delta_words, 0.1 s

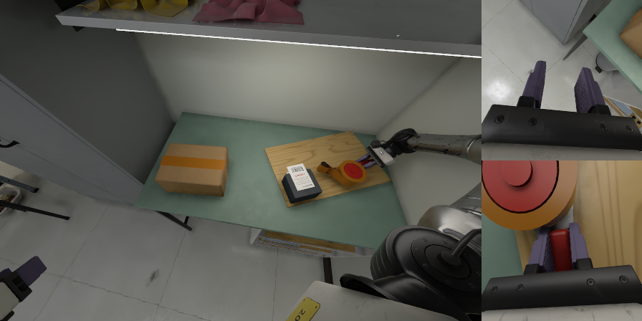R 547 628 368, -59 80 -14, -24 0 97, 22. L -464 413 -24, -30 74 60, 90 0 44, 40. Base. Camera 696, 0 85 53, 100 0 0

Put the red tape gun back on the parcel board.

R down 21 tipaway 0 close 22 L right 0 B500500500
